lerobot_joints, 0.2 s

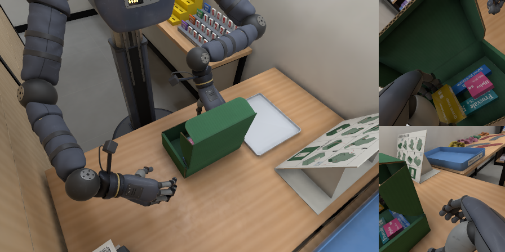R joints 37 34 -30 62 98 -69 -18, 579 -199 110, -35 63 -69, 88 48 0, 64, tips 15 7 124, 21 87 126, 4 86 125, -13 87 121, -28 89 109. L joints 51 27 -80 111 21 -89 81, 475 40 104, -5 0 -100, -100 -3 5, 66, tips 15 -5 124, 21 -87 125, 4 -87 126, -13 -80 122, -27 -83 109. Torso joints 779. Base. Camera 856 -308 734, -50 36 -79, 54 84 4
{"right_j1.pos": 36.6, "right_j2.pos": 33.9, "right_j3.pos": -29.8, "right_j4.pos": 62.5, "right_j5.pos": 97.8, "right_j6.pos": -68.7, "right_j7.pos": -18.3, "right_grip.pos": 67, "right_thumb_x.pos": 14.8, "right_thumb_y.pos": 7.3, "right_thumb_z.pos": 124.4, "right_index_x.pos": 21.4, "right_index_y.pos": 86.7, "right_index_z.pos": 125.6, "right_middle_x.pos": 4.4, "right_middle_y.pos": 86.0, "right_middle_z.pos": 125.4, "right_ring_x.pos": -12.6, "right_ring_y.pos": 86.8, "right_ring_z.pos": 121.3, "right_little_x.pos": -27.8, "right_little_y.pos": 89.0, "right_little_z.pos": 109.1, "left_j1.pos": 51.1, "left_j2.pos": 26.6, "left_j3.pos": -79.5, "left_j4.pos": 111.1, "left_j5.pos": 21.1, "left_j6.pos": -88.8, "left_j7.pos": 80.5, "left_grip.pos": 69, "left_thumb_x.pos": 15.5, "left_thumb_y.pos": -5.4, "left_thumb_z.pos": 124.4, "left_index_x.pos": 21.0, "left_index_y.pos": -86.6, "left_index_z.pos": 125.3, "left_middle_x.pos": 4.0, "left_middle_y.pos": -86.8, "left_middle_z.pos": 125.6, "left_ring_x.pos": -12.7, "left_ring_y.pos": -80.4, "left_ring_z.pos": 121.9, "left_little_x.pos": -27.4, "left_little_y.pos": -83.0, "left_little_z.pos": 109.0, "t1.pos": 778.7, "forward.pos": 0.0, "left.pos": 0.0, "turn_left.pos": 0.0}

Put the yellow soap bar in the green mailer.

{"right_j1.pos": 36.6, "right_j2.pos": 33.9, "right_j3.pos": -29.8, "right_j4.pos": 62.5, "right_j5.pos": 97.8, "right_j6.pos": -68.7, "right_j7.pos": -18.3, "right_grip.pos": 67, "right_thumb_x.pos": 14.9, "right_thumb_y.pos": 7.8, "right_thumb_z.pos": 124.4, "right_index_x.pos": 21.4, "right_index_y.pos": 86.3, "right_index_z.pos": 125.6, "right_middle_x.pos": 4.4, "right_middle_y.pos": 85.7, "right_middle_z.pos": 125.3, "right_ring_x.pos": -12.6, "right_ring_y.pos": 86.5, "right_ring_z.pos": 121.3, "right_little_x.pos": -27.8, "right_little_y.pos": 89.0, "right_little_z.pos": 109.1, "left_j1.pos": 50.0, "left_j2.pos": 25.6, "left_j3.pos": -81.0, "left_j4.pos": 104.9, "left_j5.pos": 17.0, "left_j6.pos": -81.4, "left_j7.pos": 78.4, "left_grip.pos": 53, "left_thumb_x.pos": 15.7, "left_thumb_y.pos": -16.7, "left_thumb_z.pos": 124.3, "left_index_x.pos": 20.9, "left_index_y.pos": -79.0, "left_index_z.pos": 125.3, "left_middle_x.pos": 4.1, "left_middle_y.pos": -83.3, "left_middle_z.pos": 125.2, "left_ring_x.pos": -12.7, "left_ring_y.pos": -80.2, "left_ring_z.pos": 121.9, "left_little_x.pos": -27.6, "left_little_y.pos": -83.6, "left_little_z.pos": 108.9, "t1.pos": 778.7, "forward.pos": 0.0, "left.pos": 0.0, "turn_left.pos": 0.0}
